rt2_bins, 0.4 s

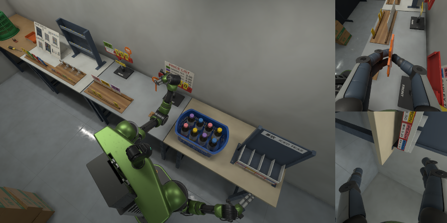R 465 -537 109, 90 -20 -39, 44 29 85, 126, tips 0 -75 146, 12 74 147, -12 74 147. L 531 540 320, -45 64 -62, 87 47 -14, 0, tips 0 8 145, 12 -7 146, -12 -7 146. Base. Camera 4 -285 1442, 32 41 -86, 78 -62 -1

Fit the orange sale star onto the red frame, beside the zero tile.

0 128 128 128 128 128 128 0 128 128 128 128 128 128 128 128 128 175 69 147 126 132 128 255 128 128 128 128 128 128 128 128 128 128 128 128
